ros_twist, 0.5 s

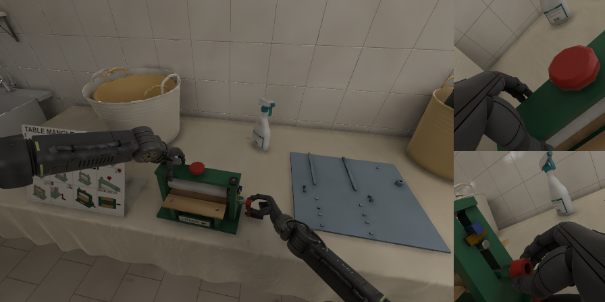R 558 -119 80, 40 86 -31, 92 -37 15, 17, tips 13 22 105, 19 52 106, 5 50 105, -9 36 47, -18 35 43. L 631 125 190, 0 0 -100, -95 30 0, 69, tips 12 1 104, 20 -80 105, 5 -80 105, -8 -34 55, -18 -33 50. Base. Camera 140 -7 663, 77 -6 -63, -7 -100 0

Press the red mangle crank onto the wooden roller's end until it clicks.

right_twist: {linear: {x: 0.007, y: 0.021, z: 0.000}, angular: {x: 0.00, y: 0.00, z: 0.00}}
right_gripper: {position: 0.000}
right_thumb: {thumb_x: 0.007, thumb_y: 0.040, thumb_z: -0.034}
right_index: {index_x: -0.004, index_y: -0.020, index_z: -0.014}
right_middle: {middle_x: -0.002, middle_y: -0.021, middle_z: -0.013}
right_ring: {ring_x: 0.000, ring_y: 0.000, ring_z: 0.000}
right_little: {little_x: 0.000, little_y: 0.000, little_z: 0.000}
left_twist: {linear: {x: 0.000, y: 0.000, z: 0.000}, angular: {x: 0.00, y: 0.00, z: 0.00}}
left_gripper: {position: 0.055}
left_thumb: {thumb_x: 0.000, thumb_y: -0.016, thumb_z: 0.000}
left_index: {index_x: 0.000, index_y: 0.013, index_z: 0.000}
left_middle: {middle_x: 0.000, middle_y: 0.015, middle_z: 0.000}
left_ring: {ring_x: 0.000, ring_y: 0.000, ring_z: 0.000}
left_little: {little_x: 0.000, little_y: 0.000, little_z: 0.000}
cmd_vel: {linear: {x: 0.000, y: 0.000}, angular: {z: 0.000}}
